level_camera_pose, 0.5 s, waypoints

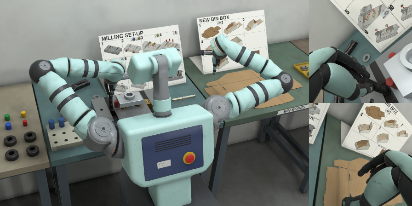R 317 934 1524, 0 100 0, 26 0 97, 29, tips 13 11 104, 13 68 105, 5 36 62. L -152 1004 1401, 2 100 0, 47 -1 -88, 8, tips 13 -29 104, 20 -49 105, 5 -50 105. Base. Camera 1135, 2 60 80, 100 -4 0
R579734631500600500526500597029t500500500i500500500m500500500 L462751600502600500547499412008t500500500i500500500m500500500 B500500500

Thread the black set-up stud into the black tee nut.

R579733631500600500526500597029 L462751600502600499450500413000t500488496i499505498m500507497
